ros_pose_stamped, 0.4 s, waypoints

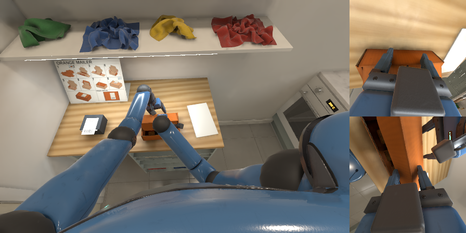R 497 -35 139, 49 -7 -87, 86 -12 50, 50. L 625 -18 65, -3 -26 -97, -13 -96 26, 76. Base. Camera 97 -14 854, 51 -11 -85, -21 -98 0
right_pose: {position: {x: 0.4969, y: -0.0346, z: 0.1390}, orientation: {x: 0.728, y: 0.636, z: 0.168, w: 0.194}}
right_gripper: {position: 0.0499}
left_pose: {position: {x: 0.6251, y: -0.0177, z: 0.0649}, orientation: {x: 0.989, y: -0.065, z: -0.007, w: 0.130}}
left_gripper: {position: 0.0759}
base: {forward: 0.0000, left: 0.0000, turn_left: 0.000}

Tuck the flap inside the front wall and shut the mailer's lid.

right_pose: {position: {x: 0.4877, y: -0.0343, z: 0.1048}, orientation: {x: 0.729, y: 0.638, z: 0.163, w: 0.189}}
right_gripper: {position: 0.0680}
left_pose: {position: {x: 0.6250, y: -0.0178, z: 0.0647}, orientation: {x: 0.989, y: -0.064, z: -0.011, w: 0.130}}
